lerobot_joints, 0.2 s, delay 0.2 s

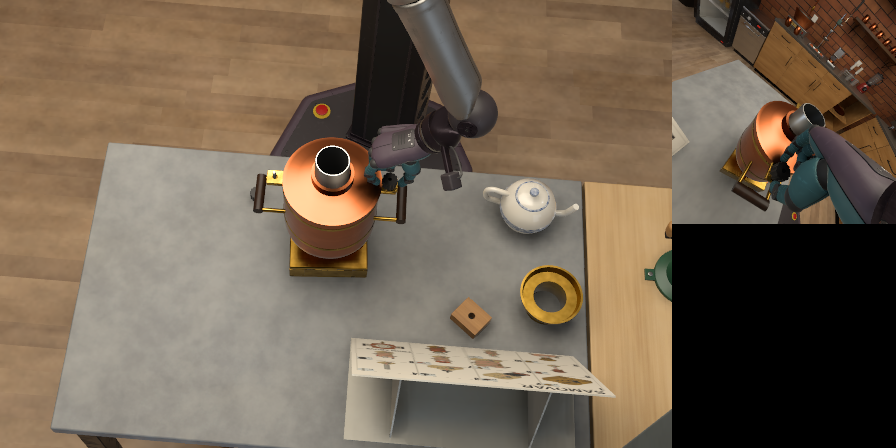R joints -17 61 31 99 107 -68 -20, 452 189 1060, 0 0 -100, 39 -92 -1, 17, tips 15 24 124, 15 69 125, 6 43 69, -10 41 61, -22 40 56. Torso joints 974. Base. Camera 1236 417 2571, -40 -16 -90, -44 90 3
{"j1.pos": -17.0, "j2.pos": 61.4, "j3.pos": 30.5, "j4.pos": 99.1, "j5.pos": 107.2, "j6.pos": -67.8, "j7.pos": -20.1, "grip.pos": 18, "thumb_x.pos": 15.2, "thumb_y.pos": 24.1, "thumb_z.pos": 124.1, "index_x.pos": 15.1, "index_y.pos": 68.9, "index_z.pos": 125.0, "middle_x.pos": 6.5, "middle_y.pos": 43.4, "middle_z.pos": 69.4, "ring_x.pos": -9.6, "ring_y.pos": 40.8, "ring_z.pos": 61.4, "little_x.pos": -21.6, "little_y.pos": 39.7, "little_z.pos": 55.8, "t1.pos": 974.2, "forward.pos": 0.0, "left.pos": 0.0, "turn_left.pos": 0.0}

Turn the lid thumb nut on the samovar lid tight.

{"j1.pos": -13.0, "j2.pos": 54.0, "j3.pos": 24.2, "j4.pos": 118.7, "j5.pos": 59.0, "j6.pos": -45.0, "j7.pos": -30.8, "grip.pos": 18, "thumb_x.pos": 15.3, "thumb_y.pos": 23.8, "thumb_z.pos": 124.1, "index_x.pos": 15.1, "index_y.pos": 68.7, "index_z.pos": 125.0, "middle_x.pos": 6.5, "middle_y.pos": 43.4, "middle_z.pos": 71.1, "ring_x.pos": -9.6, "ring_y.pos": 40.3, "ring_z.pos": 64.7, "little_x.pos": -21.2, "little_y.pos": 39.2, "little_z.pos": 59.6, "t1.pos": 974.2, "forward.pos": -0.1, "left.pos": 0.0, "turn_left.pos": 0.0}
